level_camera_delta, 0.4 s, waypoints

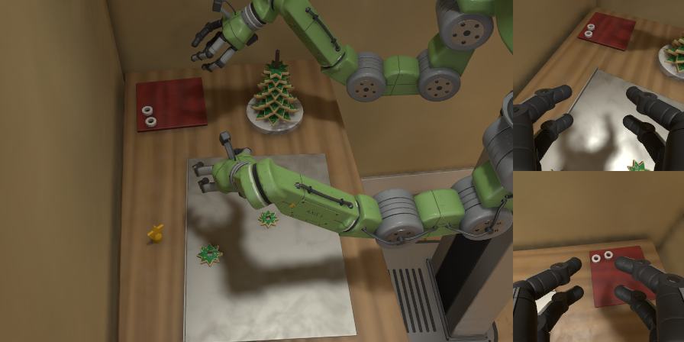R -124 916 1104, -76 64 -3, -4 0 100, 35, tips 18 -25 146, 18 25 146, -18 26 146, -18 -26 146. L -73 981 804, -37 64 68, 88 0 48, 58, tips 18 37 147, 18 -37 147, -18 -37 147, -18 37 147. Base. Camera 2013, 1 78 63, 100 -1 0

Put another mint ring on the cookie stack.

R499500500500500500499t500500500i500500500m500500500r500500500 L499500500500500500501t500499500i500501500m500499500r500501500 B515565487
